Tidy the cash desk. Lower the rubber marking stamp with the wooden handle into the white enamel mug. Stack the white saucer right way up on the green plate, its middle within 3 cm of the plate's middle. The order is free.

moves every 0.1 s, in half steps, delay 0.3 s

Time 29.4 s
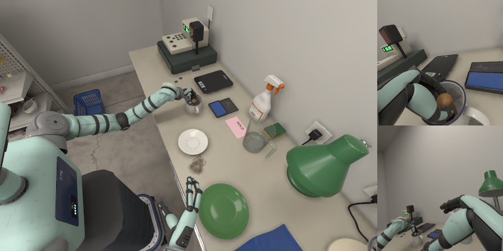C555 R491611278467538587577457548080t513490603i518589604m503590605e468658181 L506671414545589494468510406026t513481604i518443606m503443605e414669379

Lm500496501
hold
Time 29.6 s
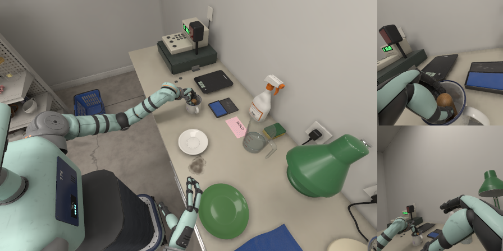C555 R491611278467538587577457548080t513490603i518589604m503590605e468658181 L506671414545589494468510406026t513481604i518442606m504443605e414669379

L497496501t500505500m499496501
L497482501
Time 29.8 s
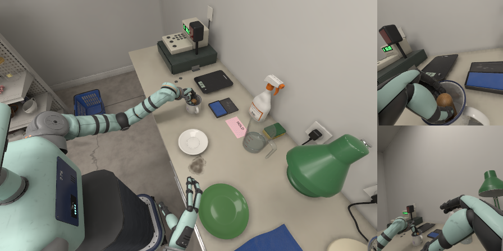C555 R491611278467538587577457548080t513490603i518589604m503590605e468658181 L506671414545589494468510406027t513482604i518442606m504442605e414669379

L496464498m499496500
L491448485503502497500t499500500i500497500
